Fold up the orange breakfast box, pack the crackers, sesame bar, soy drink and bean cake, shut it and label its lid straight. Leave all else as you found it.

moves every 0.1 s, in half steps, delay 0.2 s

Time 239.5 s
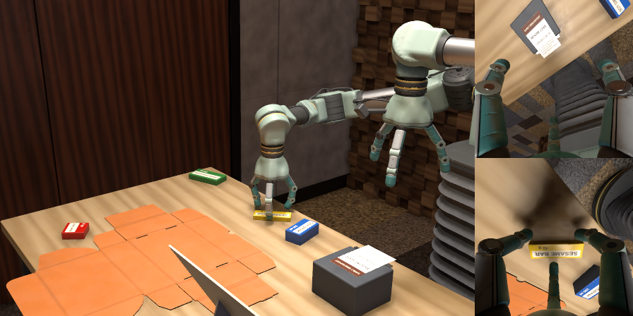C520 R523654590500600500576500435075t500454647i539523647m461523647e569598643 L582594508500600500453500588142t500582647i571459647m429459647e632537458

hold
R502502500
Rm499500500
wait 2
R502494500i501501500m498500500
R502488500t500504500i496498500m503498500
Rt500505500m504497500
R504488500t500505500i496497500
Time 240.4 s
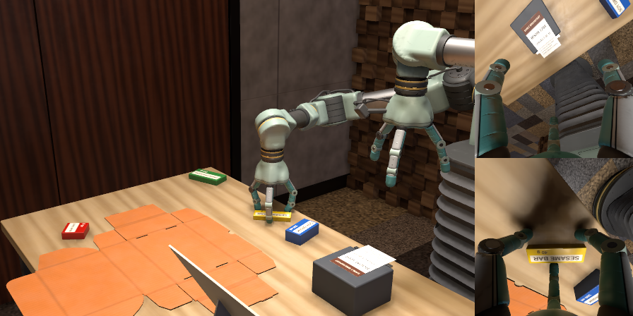C520 R523657590500600500576500435075t500454647i539523647m461523647e570600642 L582594508500600500453500588142t500582647i571459647m429459647e632537458

Rt500505500i495497500m504498500
Rt500505500i495497500m504498500
Rt500505500i495497500m505498500
R502496500t500505500i495497500m505497500
Rt500506500i495497500m505497500
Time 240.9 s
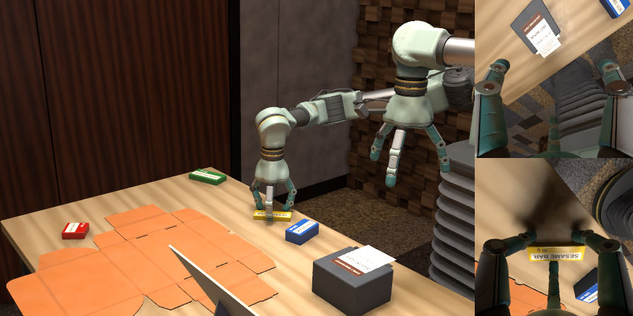C520 R523655590500600500576500435064t500460647i535520647m465520647e570599643 L582594508500600500453500588142t500582647i571459647m429459647e632537458

Rt500506500i495497500m504497500
Rt500506500i495497500m505497500
Rt500506500i495497500m505497500
Rt500503500i495497500m501500500
Rt500500499i494497499
